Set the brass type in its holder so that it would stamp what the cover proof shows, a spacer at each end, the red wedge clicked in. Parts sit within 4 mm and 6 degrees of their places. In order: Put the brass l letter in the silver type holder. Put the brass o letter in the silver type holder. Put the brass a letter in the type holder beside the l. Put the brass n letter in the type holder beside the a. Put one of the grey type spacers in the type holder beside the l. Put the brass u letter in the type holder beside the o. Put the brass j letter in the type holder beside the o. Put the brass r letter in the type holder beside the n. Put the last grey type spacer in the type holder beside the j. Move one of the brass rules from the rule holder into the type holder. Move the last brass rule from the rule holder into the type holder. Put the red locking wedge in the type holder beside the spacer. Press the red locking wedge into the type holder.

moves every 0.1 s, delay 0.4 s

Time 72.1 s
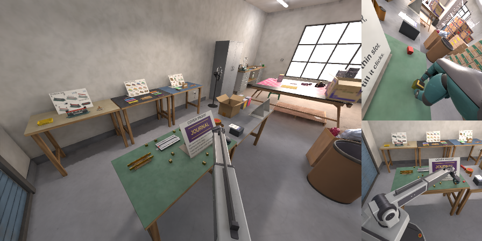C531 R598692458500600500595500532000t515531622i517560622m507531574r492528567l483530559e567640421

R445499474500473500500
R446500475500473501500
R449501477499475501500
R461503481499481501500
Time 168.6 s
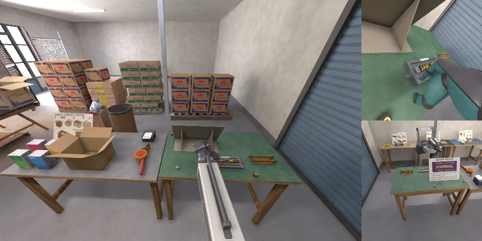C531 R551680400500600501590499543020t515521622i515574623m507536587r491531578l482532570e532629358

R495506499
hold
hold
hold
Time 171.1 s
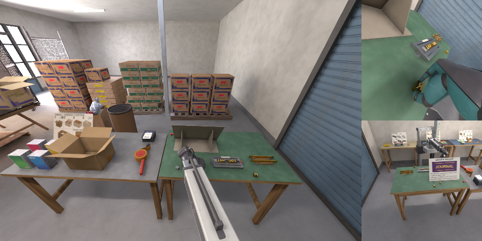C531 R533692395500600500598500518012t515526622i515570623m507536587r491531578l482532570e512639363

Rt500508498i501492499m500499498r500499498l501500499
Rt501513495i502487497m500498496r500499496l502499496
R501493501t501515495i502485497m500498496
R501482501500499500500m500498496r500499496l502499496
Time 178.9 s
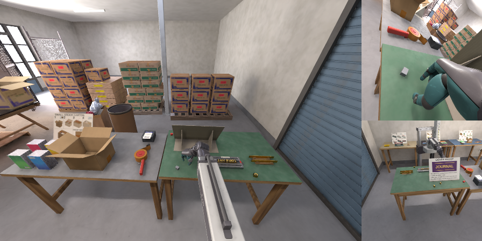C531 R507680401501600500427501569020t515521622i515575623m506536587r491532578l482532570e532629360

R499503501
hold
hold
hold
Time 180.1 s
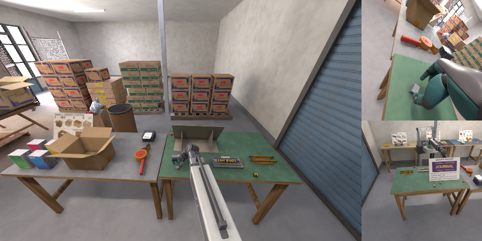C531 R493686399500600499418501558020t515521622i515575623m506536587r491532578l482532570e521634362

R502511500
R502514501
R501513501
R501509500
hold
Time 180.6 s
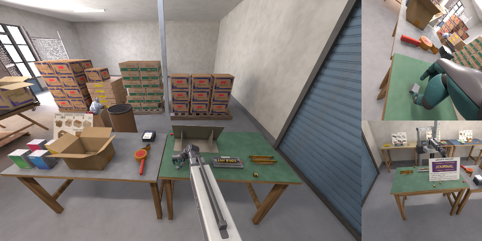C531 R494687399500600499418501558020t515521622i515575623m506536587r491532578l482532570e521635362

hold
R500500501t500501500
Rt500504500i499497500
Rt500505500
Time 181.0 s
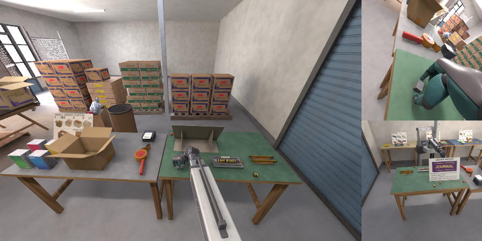C530 R495691402500600499419501559020t515521622i515575623m506536587r491532578l482532570e522638364

Ri500496500
Rt500504500i500496500
Rt500503500i500496500
Rt500503500i500496500
Rt500504500i501494499
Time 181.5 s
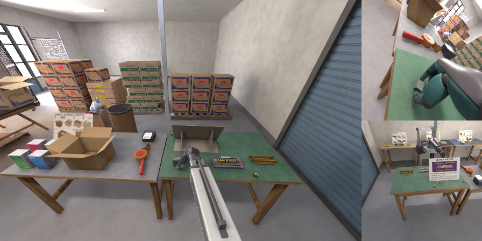C531 R494693399500600499418501558016t515524622i515573623m506536587r491532578l482532570e522639362

Ri501494499
Rt500499500i500499500
Rt501506498i501495499m500499498r500499498l501500499
Rt501512496i501489498m500498496r500499496l501499496
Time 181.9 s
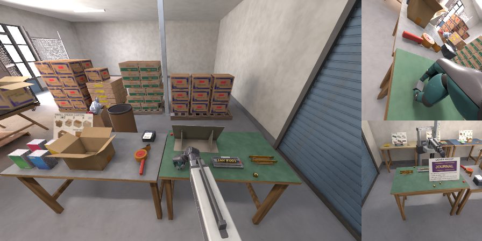C531 R494693399500600499418501558010t515528622i515568623m506536587r491532578l482532570e522639362

Rt501515495i502485497m500498496l502499496
Rm500498496r500499496l502499496
Rm500498496r500499496l502500496
Rt502514496m501498496r500499496l501499496
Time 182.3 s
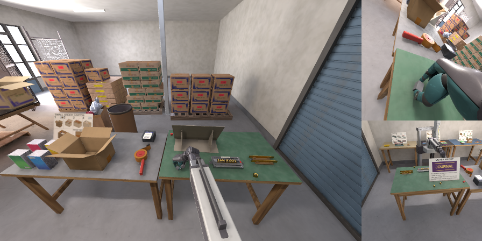C531 R494693399500600499418501558008t515528622i515566623m506536587r491531578l482532570e522639362

Rm501499496r500499496l501499496
Rm500499496r500499496l500499496
R501491501m500499496r500499496
R503479501m500499496r500499496
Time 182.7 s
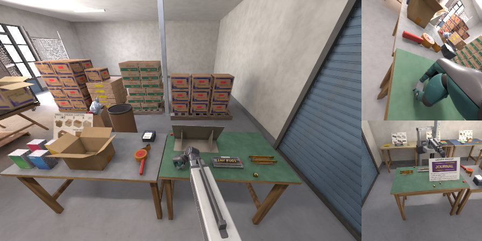C531 R494693399500600499418500558005t515530621i515565623m506534582r492530574l484531564e522639362

R515471502500503500500m500499496r500499496l500501498
R532469504500508500500
R547477506499512499500m500500497r500500496
R556491507499513499500
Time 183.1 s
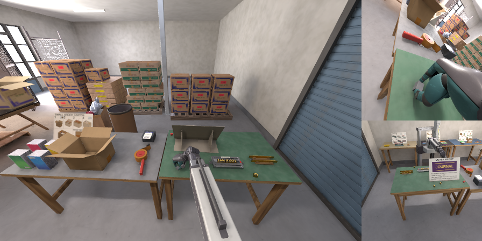C531 R495690402500600499419501559004t515530622i515565623m507532577r492529569l484530559e522637364

R560499508499514499500
R561501508498515498500m500501498r500501498
R561501508498515498500
R561501507499515499500
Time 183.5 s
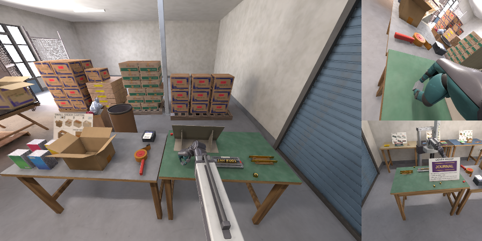C531 R507679400501600499425501566003t515530622i515565623m507531573r492528566l483531557e531628361

R561501507499515498500
R560501508499515498500
R560501508499515499500
R561500508498515499500
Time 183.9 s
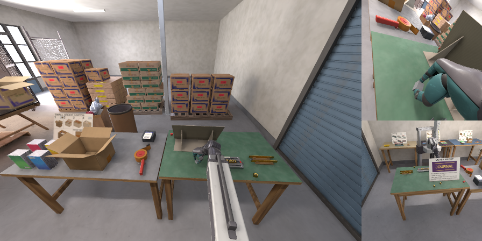C530 R534677406501600497443503582004t515530622i515565623m507532570r492529565l483531557e549626362

R561500508498515498500
R561501508499515498500
R561501508499515499500
R561501508499515499500
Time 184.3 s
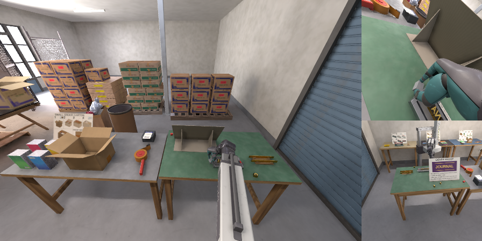C530 R561677408500600495462505593004t515530622i515565623m507533570r492529565l483531557e566626362

R560501508499515499500
R558503508498515499500
R545508507498512499500
R528514504499507498500
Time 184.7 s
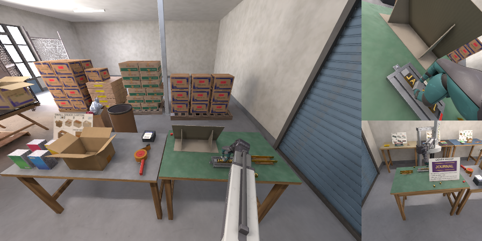C530 R587677410500600493484507598004t515530622i515565623m507533570r492529565l483531557e584625365

R513512502500503498500
R505506501
hold
R499500501
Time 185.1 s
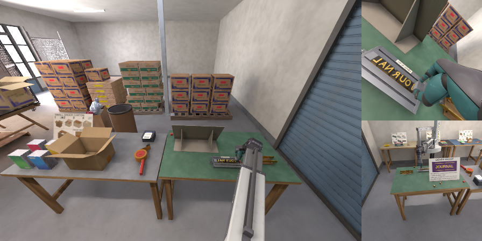C530 R604679413498600491503510600004t515530622i515565623m507533570r492529565l483531557e595626369

hold
hold
hold
R499499501
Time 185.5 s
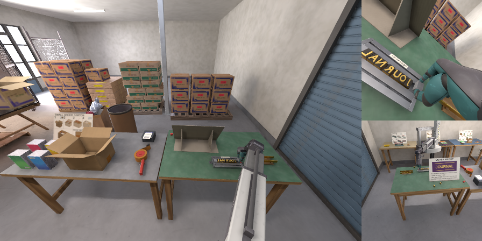C530 R608682414499600491506509599004t515530622i515565623m507533570r492529565l483531557e597628370

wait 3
R499502501
R498504501500501500500
R497505501
R498505501
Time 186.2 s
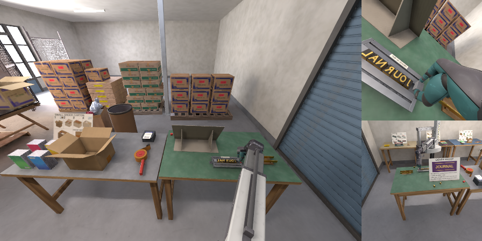C530 R608682414499600491506509599004t515530622i515565623m507533570r492529565l483531557e596628370

R499506501
R499506500
R499505501
R500503502
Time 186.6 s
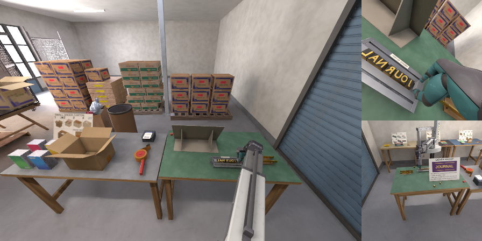C530 R607683414499600491506509599004t515530622i515565623m507533570r492529565l483531557e596629370

R500502503501500500500
R500502501503500500500
R499503499506500500500
R499503498507500500500
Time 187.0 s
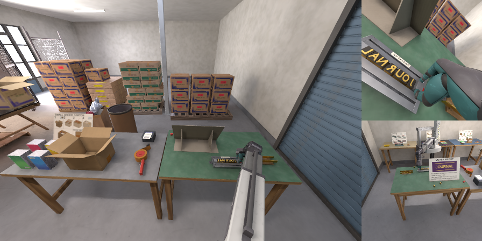C530 R607686414499600491506509599004t515530622i515565623m507533570r492529565l483531557e596632370

R500502498506500499500
hold
R499500501501500500500
hold
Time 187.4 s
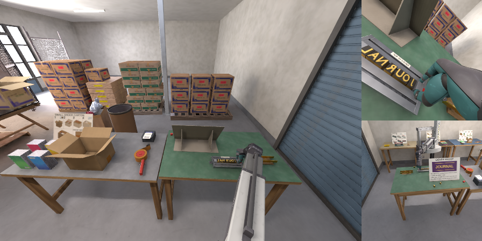C530 R613687415499600497506503600004t515529622i515564622m507533570r492529565l483531557e602633369

hold
hold
R497500501
R494500501
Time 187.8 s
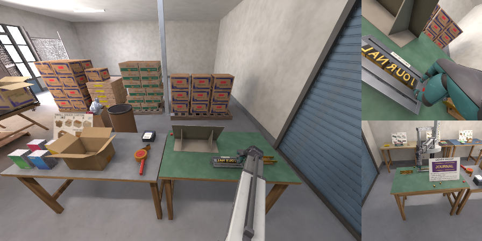C530 R607687414500600501506499600004t515529622i515564622m507533570r492529565l483531557e595635365

R493500501
R494499501
R494499501
R493500501t502516494
R493500501
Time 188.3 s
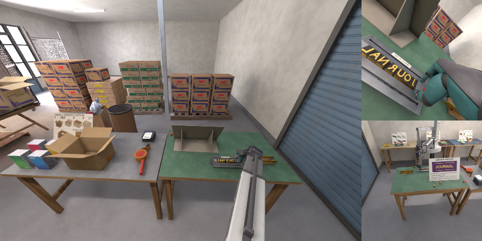C530 R612687415500600501506499600004t515529622i515564622m507533570r492529565l483531557e601635365

R494500501
R496499501t502515495
hold
hold
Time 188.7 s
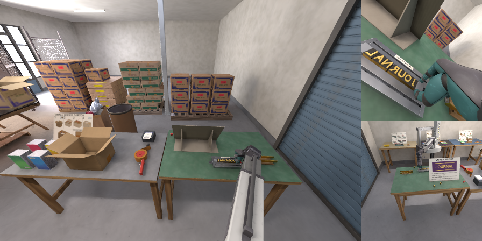C530 R603687414500600501506499600004t515529622i515564622m507533570r492529565l483531557e592635365

hold
Rt501508498i501494499
Rt501500500i500499500r500500501
Rt500499500i500501500r500500499
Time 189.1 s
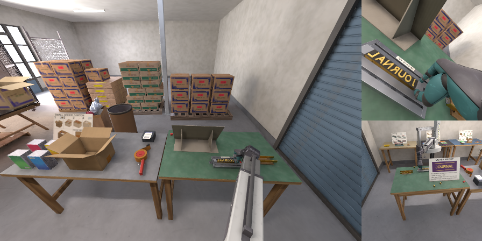C530 R602687414500600501507499600004t515529622i515564623m507533570r492529565l483531557e591635365

Rr500500499
Rt500500499i500501500r500500499
Rt500499500i500501500
Rt500495500i499505500m500500501r500500501l500500501
Rt500496500i499506500m500502505r500500503l500500502
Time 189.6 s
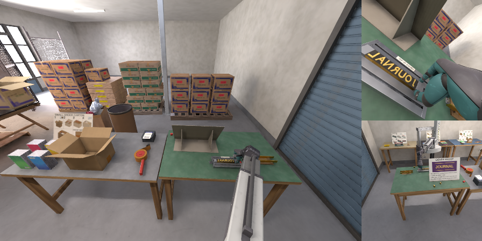C530 R602687414500600501507499600006t515527622i515565623m507533570r492529565l483531557e591635365

Ri500504500m500502510r499501509l499500509
Rm500500509l500500506
Rm499502509r499501506l500501509
Rm499502504r500502504l500501506
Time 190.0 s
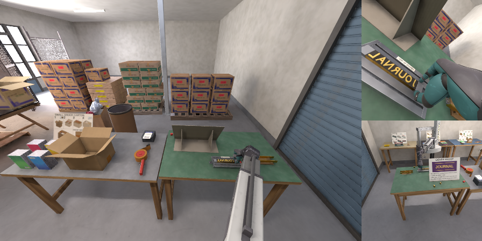C530 R608687415500600501506499600010t515525622i515568623m507533571r492529566l483531557e597635365

R499495501m500501503r500501503l500501503
R499485501m500501503r500501502l500501502
R500478500l500501502
R500476500m500501503
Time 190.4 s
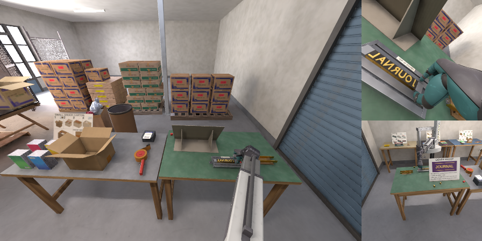C530 R602687414500600501506499600014t514524621i515571623m506535582r491530575l483531566e591635365

R500482501l500500502
R499492501
hold
hold
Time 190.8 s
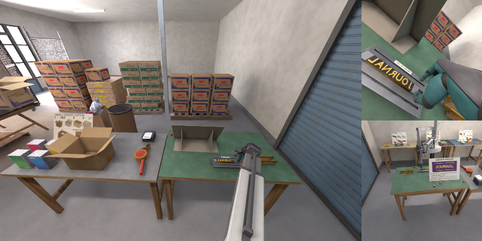C530 R602680414500600501506499600015t514524621i515571623m506536585r492531578l482532569e591630364

hold
Rt500499501i500502500
Rt500492502i501510500m499505508r499501503l500501502
R500500501t500481502i500521498m497525528r498508523l498505514
Rt501475501i503527497m497544534r495536541l494524531
Rt501477499i505523496m498555525r497561537l490552531
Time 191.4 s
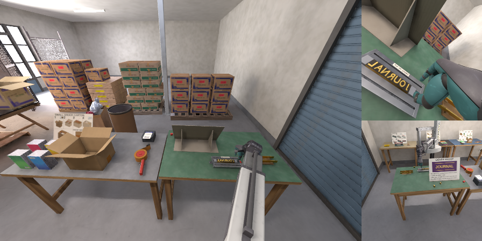C530 R602676414500600501506499600015t514524621i515571623m507536587r491531578l482532570e591626364

Rt500483498m500540510r498559519l492559515
Rm501524501r500537502l494542500
Rt500496499m501513499r501516498l500519494
Rr500509498l500510495
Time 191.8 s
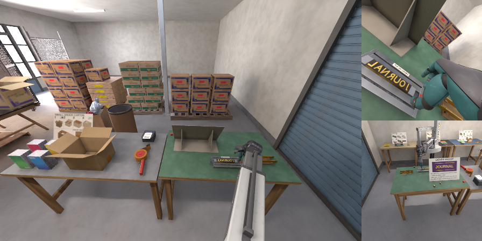C530 R608676415500600501506499600053t515507624i516591622m504558613r489541602l480538586e597626365

R506501501t500503500i500497501m500494500r500501498l501496502
R517501501t500507500i500494502m500488500r500495499l500491504
R531501502t500510500i500491503m500487500r500490499l500491504
R544502502t500511500i500490503m500490500r500490500l500493503
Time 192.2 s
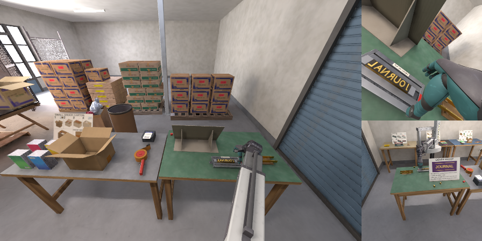C530 R602676414500600501506499600093t515490622i521604619m504601623r488600621l471596602e591626365

R552502502500499500500t500511500i500490502m500490500r500489500l501493502
R556502502t500511500i500489501m500489500r500489500l501491502
R557502503499500499500t500510500i500489501m500489500r500489500l501490502
R557502502499500499500t500508500i500489500m500489500r500490500
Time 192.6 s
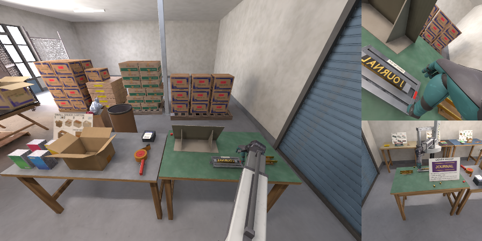C530 R616677413500600501508499600083t515497622i521598621m504593623r488597620l472591604e603627364

R555502502t500506500i500489500m500489500r500490500l500494501
R554503502t500506500i500489500m500489500r500489500l500493501
R544506502t500507500i500490500m500495500r500489500l500491501
R528511502500500499500t500508500i500495500m500496500r500494500
